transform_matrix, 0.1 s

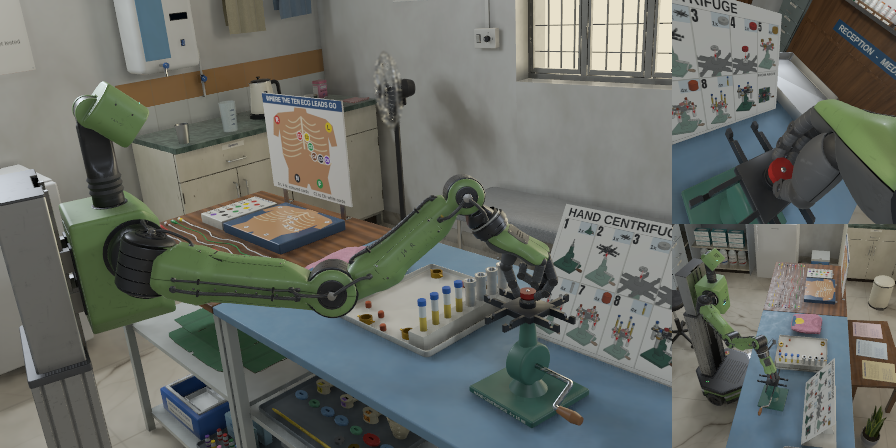R 677 -488 222, 7 6 -100, 67 -74 0, 19, tips 10 29 123, 25 61 124, 6 64 124, -10 43 56. Base. Camera -107 -1370 791, 40 85 -33, 89 -45 -10
matrix: 0.739 0.670 0.066 0.677 0.667 -0.742 0.058 -0.488 0.088 0.001 -0.996 0.222; gripper: 0.019; thumb: 0.010 0.029 0.123; index: 0.025 0.061 0.124; middle: 0.006 0.064 0.124; ring: -0.010 0.043 0.056
base: 0.000 0.000 0.000

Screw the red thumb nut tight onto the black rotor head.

matrix: 0.795 0.596 0.117 0.676 0.589 -0.803 0.088 -0.490 0.146 -0.001 -0.989 0.222; gripper: 0.004; thumb: 0.025 0.062 0.109; index: 0.021 0.047 0.119; middle: 0.006 0.048 0.118; ring: -0.010 0.043 0.055
